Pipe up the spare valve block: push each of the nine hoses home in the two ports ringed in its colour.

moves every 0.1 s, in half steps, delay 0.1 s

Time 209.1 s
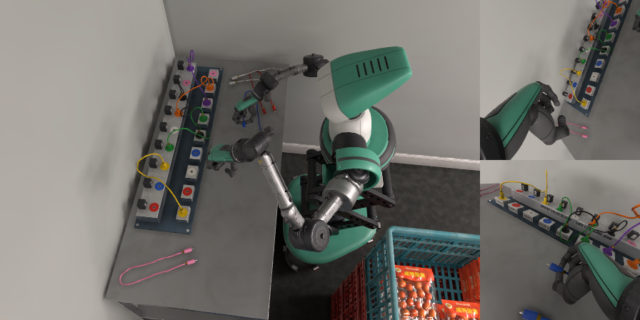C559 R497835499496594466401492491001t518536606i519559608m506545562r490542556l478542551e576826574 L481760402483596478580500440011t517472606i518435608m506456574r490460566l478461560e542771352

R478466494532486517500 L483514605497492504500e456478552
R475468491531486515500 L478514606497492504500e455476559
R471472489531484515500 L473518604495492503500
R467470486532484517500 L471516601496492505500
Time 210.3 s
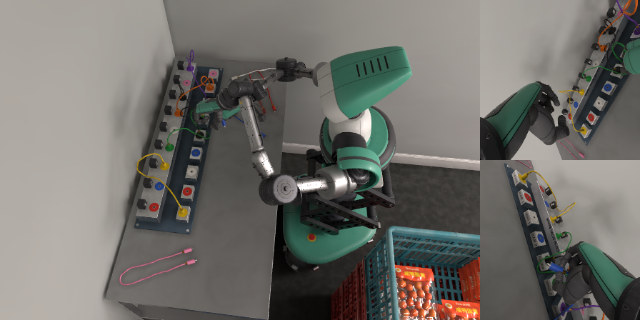C559 R472818490463589528416482449001t518536606i519559608m506545562r490542556l478542551e544816556 L466768445483593467589501455011t517472606i518435608m506456574r490460566l478461560e525764382

R448490460532484517500
R450492459530484518500
R452496458530484518500
R453498460531484515500
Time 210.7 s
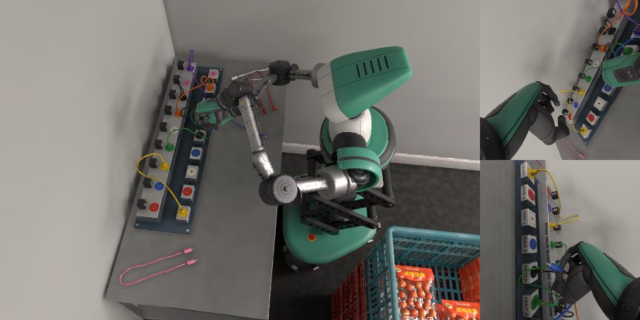C559 R459816481448573545426487434001t518536606i519558608m506545562r490543556l478542551e537811547 L466768445483593467589501455011t517472606i518435608m506456574r490460566l478461560e525764382

R455500461531484515500
R456504462530484518500
R460510465530484518500
R464516468529486516500e486488476
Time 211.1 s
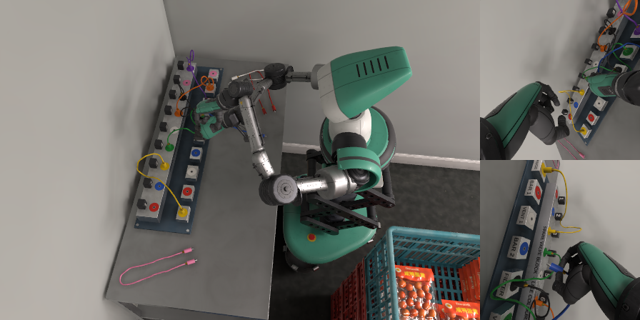C559 R450816474437557553434495425001t518536606i519558608m506545562r490543556l478542551e532808539 L466768445483593467589501455011t517472606i518435608m506456574r490460566l478461560e525764381

R474524473519490510500
R481524483510494506500
R491516491
hold
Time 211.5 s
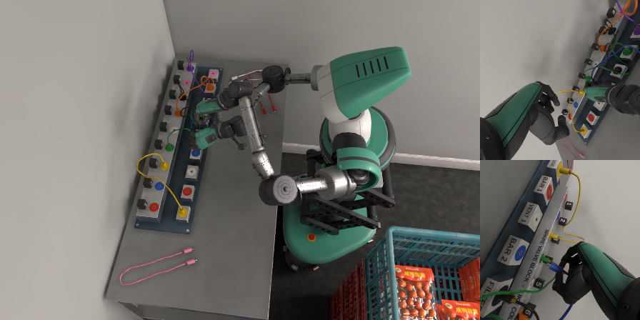C559 R445820469430545555438501421001t518536606i519558608m506545562r490543556l478542551e531808536 L466768445483593467589501455011t517472606i518435608m506456574r490460566l478461560e525764382

hold
R502500499500498500500
hold
hold
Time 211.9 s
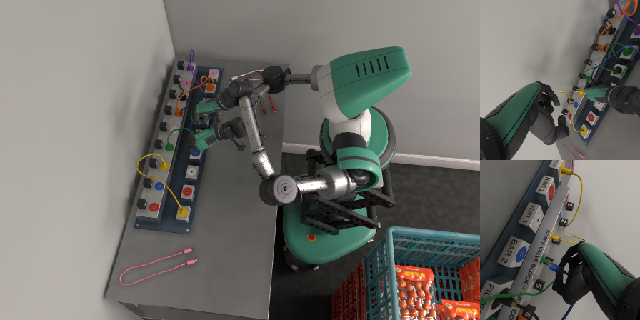C559 R445820469429545555439501421001t518536606i519558608m506545562r490543556l478542551e531808536 L466768445483593467589501455011t517472606i518435608m506456574r490460566l478461560e525764382

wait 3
R501502502
R498518501
R497534502
R495542503
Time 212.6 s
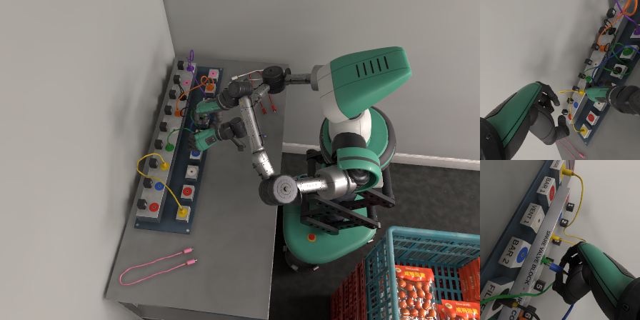C559 R444823469430545555439501421001t518536606i519558608m506545562r490543556l478542551e531810536 L466768445483593467589501455011t517472606i518435608m506456574r490460566l478461560e525764382

R495542503498500501500
R497544502
R497542502
R498530501
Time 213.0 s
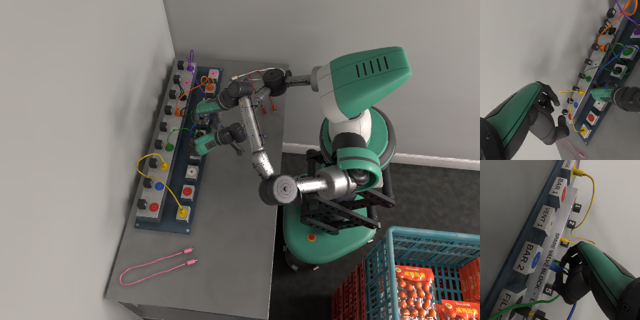C559 R443832469429545554439500421001t518536606i519558608m506545562r490543556l478542551e533814536 L466768445483593467589501455011t517472606i518435608m506456574r490460566l478461560e525764382

R500516500t503525483i507473477
R500510500
R500508500
R502508499
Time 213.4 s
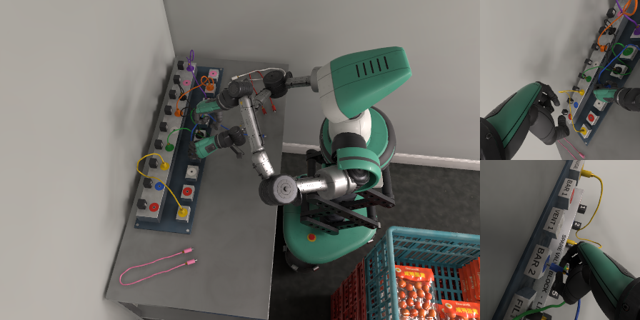C559 R443836469429545554439500421001t518536606i518558608m506545562r490543556l478542551e534815536 L467768445482593467589501455011t517472606i518435608m506456574r490460566l478461560e525764382

R503510498498500501500
R505510497497500502500
R505512497497500502500
R505512497497500502500
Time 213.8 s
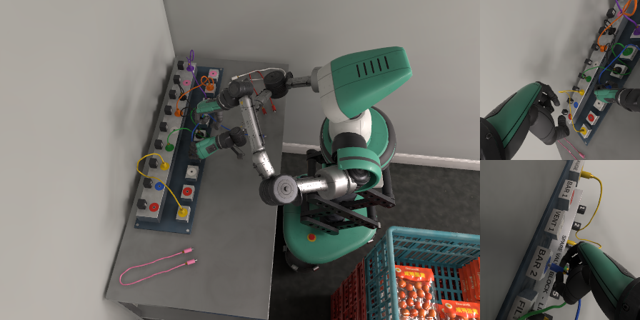C559 R444837469429545553439498421001t517536606i518559608m506545562r490543556l478542551e534817536 L467768445482593467589501455011t517472606i518435608m506456574r490460566l478461560e525764382

R507512496497500502500
R505512497
hold
hold
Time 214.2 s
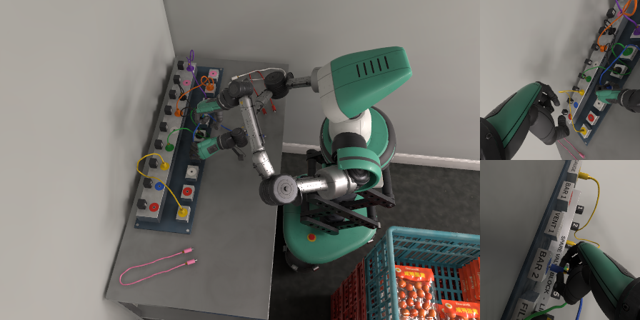C559 R444837469428545553439495421001t516536606i518559608m506545562r490543556l478542551e535818536 L467768445483593467589501455011t517472606i518435608m506456574r490460566l478461560e525764382

hold
hold
hold
hold
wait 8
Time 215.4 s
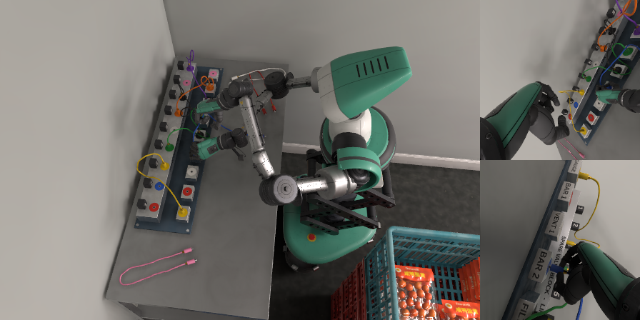C559 R444837468428545553439495421001t516536606i518559608m506545562r490543556l478542551e535818536 L467768445482593467589501455011t517472606i518435608m506456574r490460566l478461560e525764382

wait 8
Rt506524484i507473476
hold
hold
hold
hold
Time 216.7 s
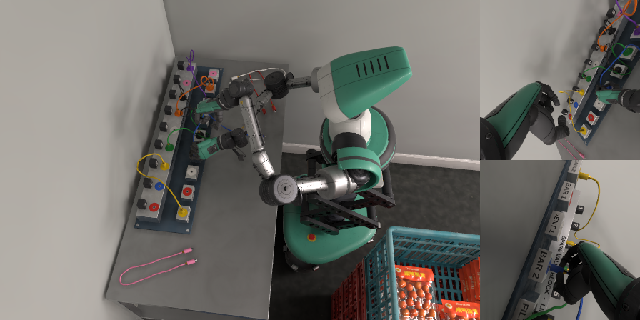C559 R444837468428545553439495421001t517536606i518559608m506545562r490543556l478542551e535818536 L467768445482593467589501455011t517472606i518435608m506456574r490460566l478461560e525764382

hold
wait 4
R504514500495500503500e505504504
R506518499489500509500e510512510
R504524500487500510500
